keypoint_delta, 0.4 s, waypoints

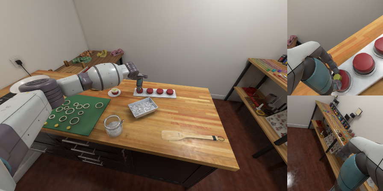R 644 217 147, 0 100 0, 85 0 53, 119, tips 21 -14 152, 30 130 154, 6 130 155. L -37 567 748, 0 100 0, -19 0 -98, 10, tips 22 -40 153, 30 -77 155, 6 -66 154. Base. Head 12 41. Camera 1525, 0 66 75, 100 0 0

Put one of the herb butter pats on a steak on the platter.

R500500500t500500500 L500502499502500510498500490t501496499i500503499m500500500 B500500500
